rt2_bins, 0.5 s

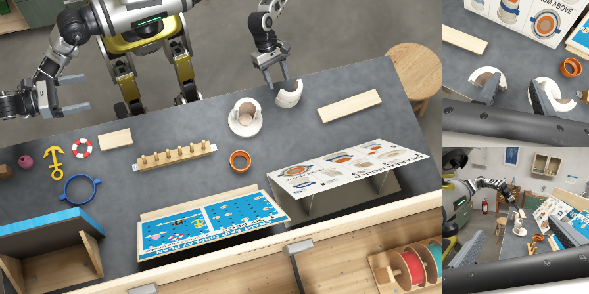R 296 -260 342, 13 99 -7, 92 -9 38, 110. L 405 322 171, 66 10 -74, 14 -99 -1, 51. Base. Camera 971 -182 1662, -27 15 -95, 39 92 4

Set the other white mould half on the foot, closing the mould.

0 128 128 128 128 128 128 0 126 167 111 128 130 54 138 128 128 128
